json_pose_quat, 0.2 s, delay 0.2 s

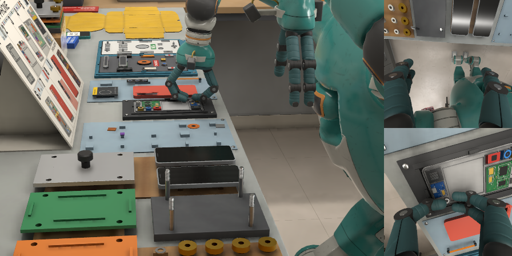R 406 -230 3, 10 -2 -99, 97 -20 11, 8, tips 0 -11 126, 12 15 131, -12 14 131. L 291 229 200, 0 0 -100, 0 -100 0, 126, tips 0 75 145, 12 -74 147, -12 -74 147. Base. Camera 561 1205 526, -10 -92 -38, -99 11 1
{"right": {"position": [0.406, -0.230, 0.003], "rotation": [0.040, 0.775, 0.630, 0.035], "gripper": 0.008, "thumb": [0.000, -0.011, 0.126], "index": [0.012, 0.015, 0.131], "middle": [-0.012, 0.014, 0.131]}, "left": {"position": [0.291, 0.229, 0.200], "rotation": [0.001, 1.000, 0.001, 0.002], "gripper": 0.126, "thumb": [0.000, 0.075, 0.145], "index": [0.012, -0.074, 0.147], "middle": [-0.012, -0.074, 0.147]}, "base": [0.000, 0.000, 0.000]}

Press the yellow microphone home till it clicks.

{"right": {"position": [0.406, -0.232, -0.011], "rotation": [0.042, 0.775, 0.629, 0.033], "gripper": 0.029, "thumb": [0.000, -0.031, 0.140], "middle": [-0.012, 0.016, 0.132]}, "left": {"position": [0.293, 0.228, 0.200], "rotation": [0.001, 1.000, 0.001, 0.001]}}
